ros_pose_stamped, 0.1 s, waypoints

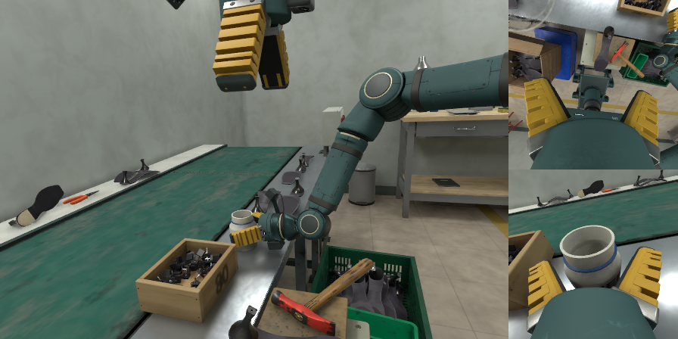R 718 -290 51, 98 -7 -19, -7 -100 0, 87. L 532 70 403, 0 0 -100, 0 -100 0, 87. Camera 434 378 400, 33 -91 -25, -95 -32 -6
right_pose: {position: {x: 0.7184, y: -0.2903, z: 0.0507}, orientation: {x: 0.770, y: -0.026, z: 0.638, w: 0.024}}
right_gripper: {position: 0.0868}
left_pose: {position: {x: 0.5321, y: 0.0698, z: 0.4026}, orientation: {x: -1.000, y: 0.000, z: 0.000, w: 0.000}}
left_gripper: {position: 0.0870}

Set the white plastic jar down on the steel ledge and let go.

right_pose: {position: {x: 0.6649, y: -0.2858, z: 0.0917}, orientation: {x: 0.769, y: -0.026, z: 0.638, w: 0.024}}
left_pose: {position: {x: 0.5318, y: 0.0699, z: 0.4027}, orientation: {x: -1.000, y: 0.000, z: 0.000, w: 0.000}}
